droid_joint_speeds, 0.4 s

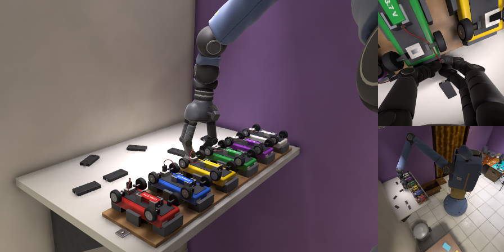R joints 17 126 -66 110 -33 24 70, 291 -850 827, 7 9 -99, 91 41 10, 0, tips 0 -10 176, 15 15 179, -15 5 176. Torso joints 588. Base. Camera 356 109 1231, -4 -95 -31, -100 3 3

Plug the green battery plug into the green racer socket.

[0.00, 0.01, 0.01, 0.02, -0.01, 0.00, 0.01, 1.00, 0.000, -0.003, 0.001, 0.000, 0.000, 0.000, 0.000, 0.003, 0.000, 0.000, 0.000, 0.000, 0.000]
